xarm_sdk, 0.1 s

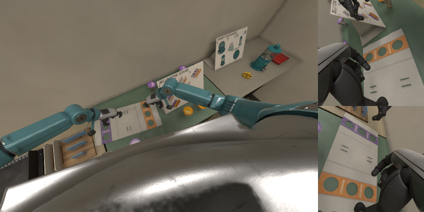R 387 -89 219, -2 -11 -99, 41 91 -11, 41, tips 15 8 118, 15 86 119, 6 44 74. L 373 169 222, -2 11 -99, -41 91 11, 42, tips 15 -7 118, 15 -85 118, 6 -43 74. Base. Head -18 62. Camera 75 -20 832, 45 -15 -88, -31 -95 0
right.set_servo_cartesian([387.3, -89.3, 219.1, -173.9, 1.3, 155.8])
right.set_gripper_position(365)
right.move_thumb(15.2, 8.4, 118.0)
right.move_index(15.4, 85.6, 118.7)
right.move_middle(6.1, 43.6, 74.0)
left.set_servo_cartesian([373.0, 168.7, 221.6, 173.9, 1.5, -155.9])
left.set_gripper_position(372)
left.move_thumb(15.3, -7.4, 117.8)
left.move_index(14.9, -85.4, 118.4)
left.move_middle(6.2, -43.5, 74.0)
base.move(0.0, 0.0, 0.0)
head.move(-18.1, 62.1)

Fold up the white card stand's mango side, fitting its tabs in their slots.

right.set_servo_cartesian([394.1, -42.6, 220.1, -173.1, 0.8, 165.0])
right.set_gripper_position(367)
right.move_thumb(14.8, 7.6, 117.9)
right.move_index(14.9, 85.7, 118.8)
right.move_middle(6.1, 43.6, 73.8)
left.set_servo_cartesian([385.6, 197.7, 220.7, 172.8, 1.0, -164.9])
left.set_gripper_position(373)
left.move_thumb(14.5, -7.4, 118.3)
left.move_index(14.7, -85.7, 118.4)
left.move_middle(6.1, -43.5, 73.8)
base.move(-0.1, -0.1, 0.0)
